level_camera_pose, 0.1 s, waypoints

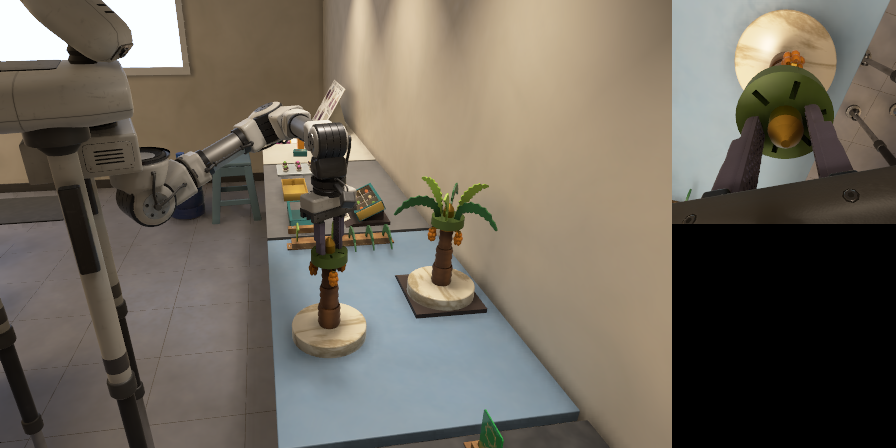R -12 448 875, 1 100 0, -78 0 -63, 35. Base. Camera 674, 0 41 91, 100 0 0
R497612469501600500422500437035 B500500500

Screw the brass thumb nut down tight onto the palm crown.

R497612469501600500439500421035
